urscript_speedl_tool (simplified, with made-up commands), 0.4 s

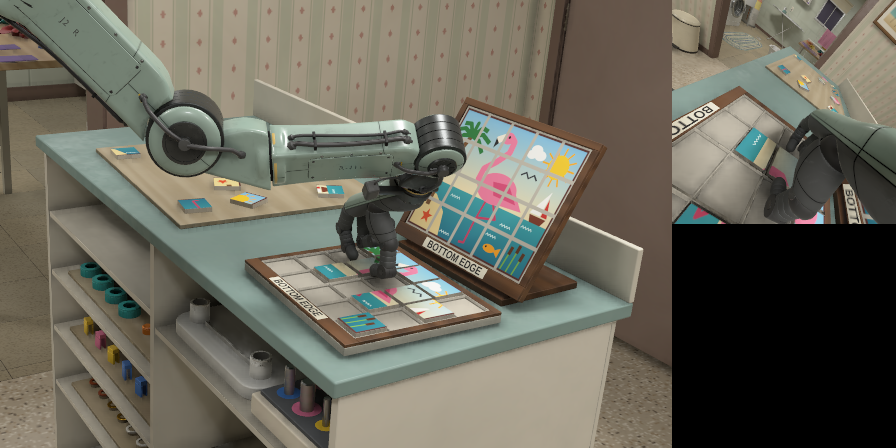R 84 592 1403, 0 100 0, -50 0 86, 30, tips 23 22 129, 22 89 131, 8 54 76, -14 51 68. Base. Camera 611, 2 35 94, 100 -7 0

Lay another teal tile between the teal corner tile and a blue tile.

speedl(in_tool([0.000, 0.001, -0.016, 0.00, 0.00, 0.00]), a=5)
rq_move(190)
set_thumb([-0.002, 0.001, -0.003])
set_index([0.000, 0.000, 0.000])
set_middle([0.000, -0.003, 0.026])
set_ring([0.000, -0.005, 0.022])
set_base([0.000, 0.000, 0.000])
